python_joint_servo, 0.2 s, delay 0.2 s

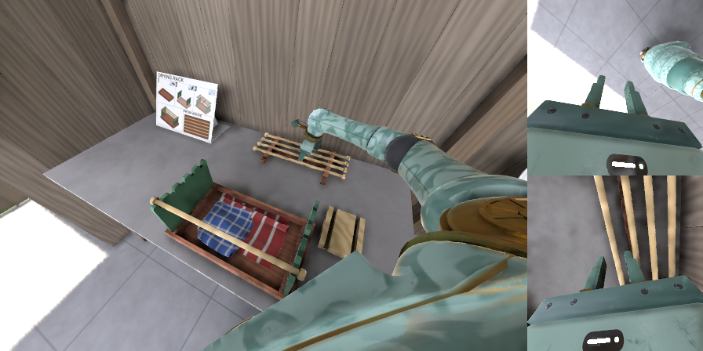R joints 59 52 -61 61 91 -77 -9, 566 -474 84, 26 -1 -97, 58 -80 16, 34. L joints 111 96 -104 112 127 -114 28, 330 506 254, 0 1 -100, -43 -91 0, 36. Torso joints 397. Base. Head -28 48. Camera 116 -37 611, 59 -31 -74, -47 -88 0
right.servo_j([1.033, 0.909, -1.070, 1.072, 1.592, -1.340, -0.159])
right.gripper.move(0.034)
left.servo_j([1.941, 1.676, -1.818, 1.949, 2.212, -1.993, 0.495])
left.gripper.move(0.036)
torso.move(0.397)
base.move(0.000, 0.000, 0.000)
head.move(-0.487, 0.836)

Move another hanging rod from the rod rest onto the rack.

right.servo_j([0.977, 0.806, -1.058, 0.870, 1.536, -1.194, -0.308])
left.servo_j([1.941, 1.677, -1.818, 1.949, 2.212, -1.993, 0.494])
